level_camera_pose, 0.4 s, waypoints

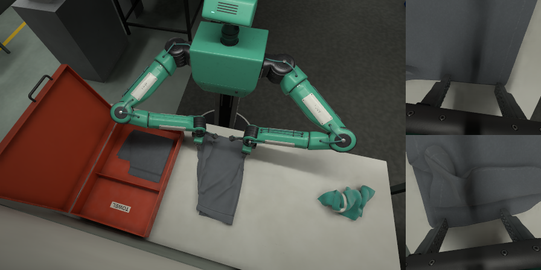R -55 1129 523, 0 100 0, -23 0 -97, 89. L 203 1124 462, 0 100 0, 28 0 96, 75. Base. Camera 1944, -3 89 45, 100 4 0
R486782381500600500477500403089 L551781365500600500528500596075 B500500500

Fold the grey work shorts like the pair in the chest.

R489773380500600501477501403071 L550782366
